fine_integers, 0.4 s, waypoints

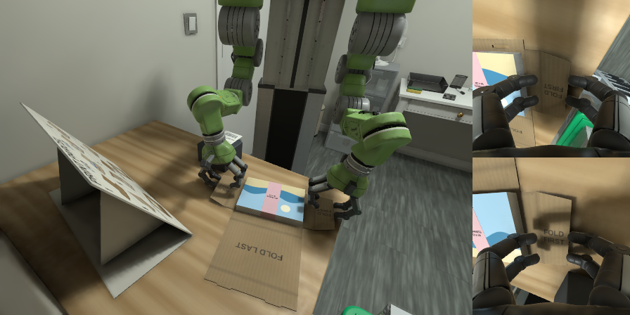R 373 -161 17, 2 23 -97, -9 -97 -23, 42, tips 18 -27 130, 18 31 132, -18 32 132, -18 -27 130. L 400 126 17, -2 -23 -97, 9 97 -24, 42, tips 18 31 132, 18 -27 131, -18 -27 131, -18 30 132. Base. Camera 871 -38 468, -81 -16 -56, -21 98 3
37320,-16103,1698,-29021,1419,-200,4221,1843,-2686,13050,1842,3135,13166,-1842,3160,13169,-1842,-2653,13031,39972,12563,1714,-1492,-31033,3700,4218,1842,3102,13217,1842,-2717,13051,-1842,-2715,13051,-1842,3050,13199,0,0,0

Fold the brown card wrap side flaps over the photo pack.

37359,-14351,4044,-28629,1358,-181,2911,1843,-2673,13049,1842,2329,12977,-1842,2370,12971,-1842,-2656,13013,39795,10715,3988,-1475,-30983,3940,3387,1842,2902,13017,1842,-2117,12850,-1842,-2115,12851,-1842,2250,12799,8,6,0
